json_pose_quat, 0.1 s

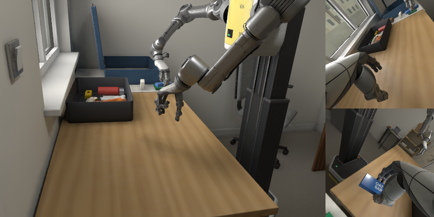R 371 -393 83, 0 2 -100, -22 98 1, 36, tips 14 23 134, 26 75 135, 7 76 135, -11 47 60. L 518 283 152, 0 0 -100, -56 83 0, 69, tips 12 -8 134, 26 -93 135, 7 -94 136, -11 -44 71. Base. Camera 789 1218 551, -23 -90 -36, -97 23 5
{"right": {"position": [0.371, -0.393, 0.083], "rotation": [0.003, -0.109, 0.994, 0.008], "gripper": 0.036, "thumb": [0.014, 0.023, 0.134], "index": [0.026, 0.075, 0.135], "middle": [0.007, 0.076, 0.135], "ring": [-0.011, 0.047, 0.060]}, "left": {"position": [0.518, 0.283, 0.152], "rotation": [0.002, -0.296, 0.955, 0.002], "gripper": 0.069, "thumb": [0.012, -0.008, 0.134], "index": [0.026, -0.093, 0.135], "middle": [0.007, -0.094, 0.136], "ring": [-0.011, -0.044, 0.071]}, "base": [0.000, 0.000, 0.000]}

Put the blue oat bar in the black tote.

{"right": {"position": [0.394, -0.389, 0.114], "rotation": [-0.001, -0.098, 0.995, 0.008], "gripper": 0.021, "thumb": [0.014, 0.031, 0.133], "index": [0.025, 0.072, 0.134], "middle": [0.007, 0.071, 0.134]}, "left": {"thumb": [0.012, -0.009, 0.134], "ring": [-0.011, -0.044, 0.072]}}
